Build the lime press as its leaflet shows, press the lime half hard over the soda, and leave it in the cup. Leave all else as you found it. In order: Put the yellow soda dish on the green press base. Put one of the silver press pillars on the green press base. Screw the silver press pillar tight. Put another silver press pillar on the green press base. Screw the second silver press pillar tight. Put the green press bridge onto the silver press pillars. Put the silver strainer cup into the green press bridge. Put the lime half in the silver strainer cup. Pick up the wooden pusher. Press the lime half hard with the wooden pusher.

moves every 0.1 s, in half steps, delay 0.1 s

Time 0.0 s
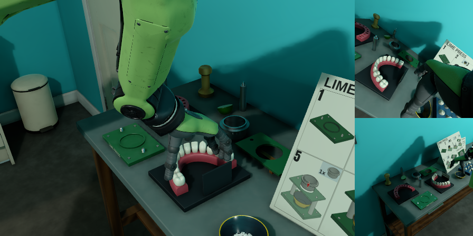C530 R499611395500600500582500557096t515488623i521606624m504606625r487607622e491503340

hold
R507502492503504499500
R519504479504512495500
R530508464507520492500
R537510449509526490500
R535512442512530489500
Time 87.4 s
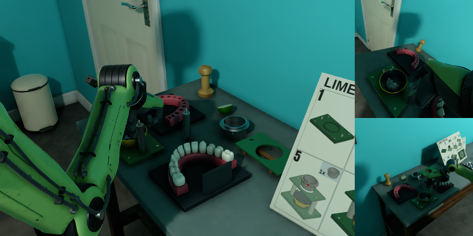C530 R467626452483598511556500583028t516517624i515576626m506543573r490540566e449603357

R496450505499498498500t500502500
R498436505497492495500i500499500
R508438510494486490500
R529450523492488486500
R552466535490492487500t500501501i499499500
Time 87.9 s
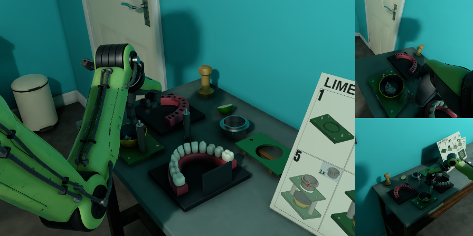C530 R467614452487599509552500585024t515520624i515574626m506544574r490540566e450600363

R575480548490498487500
R588492552493502488500i500499500
R591504552494502490500
R581514547495502491500
R557526532499502494500
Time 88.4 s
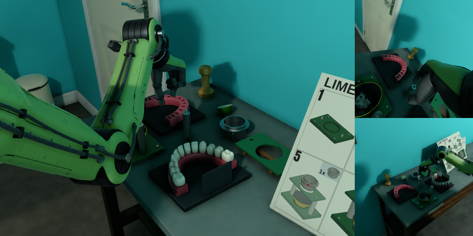C530 R486609464497600500551501586023t515521625i515573626m506544574r490540566e461589376

R536530519501502497500
R518522508502502499500
R508510502
hold
R502502499
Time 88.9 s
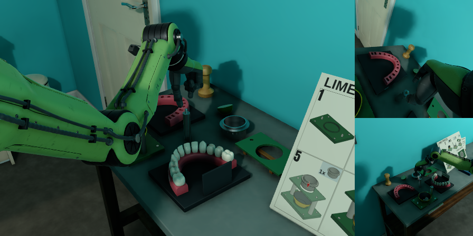C530 R495615469500600500552500585022t515521625i515573626m506544574r490540566e464584379

hold
R500500500
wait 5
R501500497
hold
hold
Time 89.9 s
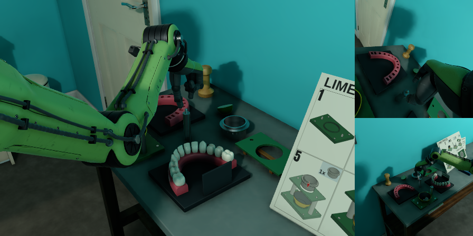C530 R495615469500600500552500585022t515521625i515573626m506544574r490540566e464584379

hold
R500514500
R500530500
R500546500
R500552500
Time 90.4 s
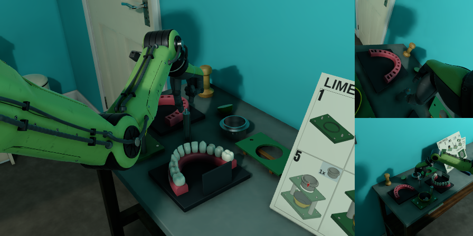C530 R495619469500600500552500585022t515521625i515573626m506544574r490540566e464585378

R500548500
R500536500500498500500
R500520500
R500510500
hold
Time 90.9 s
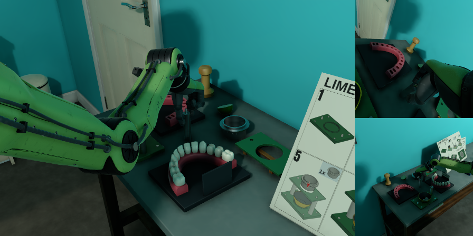C530 R495628469500600500551500586022t515521625i515573626m506544574r490540566e463587377

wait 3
Rt500505500i500494500
Rt500506500
Rt500506500i500494500
Rt500506500i500493500
Rt500505500i500493500
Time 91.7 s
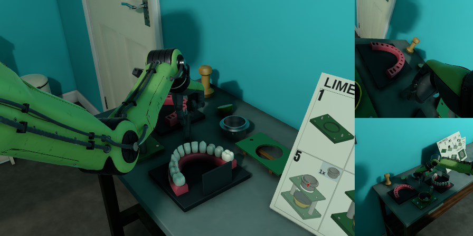C530 R495629469500600500551500586014t515526625i515568626m506544574r490540566e463587377

Rt500505500i500493500
Rt500506500i501493500
Rt500504498i500495498
Rt501510497i502490497m500500498r500500498
Rt501515495i502486494m500500497r500500497
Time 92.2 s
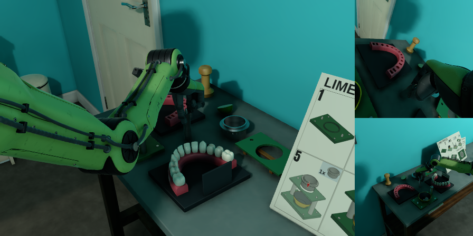C530 R495628469500600500551500586007t515530625i516561627m506544574r490540566e463587377

Rt501516495i502486495
Rt501516495i502485495m500500497r500500497
Rm500500497r500500497
Rm500500497
Rm500500497r500500497
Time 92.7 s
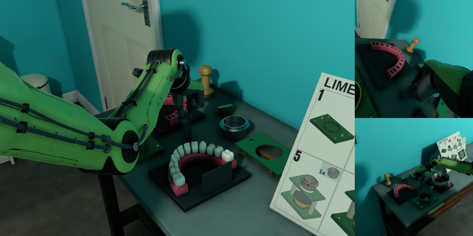C530 R495629469500600500551500586006t515531624i515561626m506544570r490540561e463587377

R500496500
R497476499500502500500m500500497r500501497
R494452501
R478434505500496500500m500500497r500501498
R455428509500488500500
